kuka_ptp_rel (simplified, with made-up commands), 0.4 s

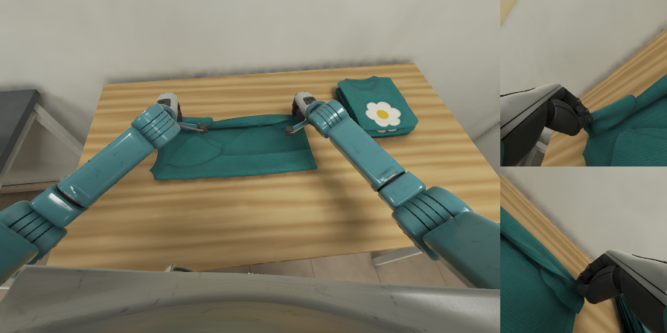R joints 41 13 -43 67 4 -41 36, 640 -124 842, 28 4 -96, 95 14 28, 0, tips 16 44 122, 22 53 125, 6 53 125. L joints 31 30 -42 102 -8 -74 64, 557 233 899, 28 9 -96, -91 -29 -29, 0, tips 13 -50 121, 21 -48 123, 4 -54 125. Torso joints 360. Base. Camera 118 3 1400, 51 2 -86, 5 -100 0

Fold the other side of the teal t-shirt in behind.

R: PTP_REL {A1 -4.04, A2 0.58, A3 1.55, A4 2.97, A5 -6.22, A6 3.44, A7 3.29}
L: PTP_REL {A1 -4.97, A2 -2.43, A3 -2.85, A4 1.80, A5 -12.65, A6 -5.61, A7 8.88}
SET_torso({t1 1.2})
